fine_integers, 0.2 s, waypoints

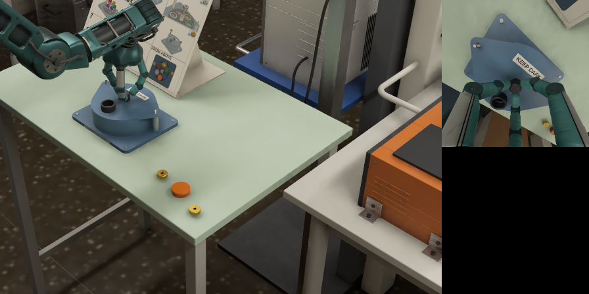R 501 162 964, -2 0 -100, 43 -90 -1, 22, tips 0 -19 150, 17 10 150, -16 9 150. Base. Camera -87 -1269 1979, 41 68 -61, 86 -51 1
50140,16174,96449,-30627,-6942,378,2153,0,-1909,15005,1671,964,15050,-1630,941,15042,0,0,0

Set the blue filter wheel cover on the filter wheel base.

50032,15619,98740,-30728,-6683,-538,2490,0,-2090,15001,1770,1064,14950,-1830,1041,15042,0,0,0
